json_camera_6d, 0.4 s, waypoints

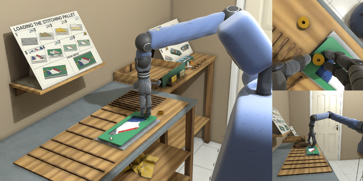R 41 99 1719, 3 92 39, 11 38 -92, 32, tips 0 -28 176, 15 27 178, -15 26 178. Base. Camera 826, -3 -92 -39
{"arm": {"position": [0.041, 0.099, 1.719], "rotation": [0.994, -0.071, 0.085, 0.106, 0.385, -0.917], "gripper": 0.032, "thumb": [0.000, -0.028, 0.176], "index": [0.015, 0.027, 0.178], "middle": [-0.015, 0.026, 0.178]}, "base": [0.000, 0.000, 0.000]}

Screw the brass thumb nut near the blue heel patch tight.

{"arm": {"position": [0.040, 0.099, 1.719], "rotation": [0.650, -0.316, 0.691, 0.759, 0.226, -0.611], "gripper": 0.032, "thumb": [0.000, -0.028, 0.176], "index": [0.015, 0.027, 0.178], "middle": [-0.015, 0.026, 0.178]}, "base": [0.000, 0.000, 0.000]}
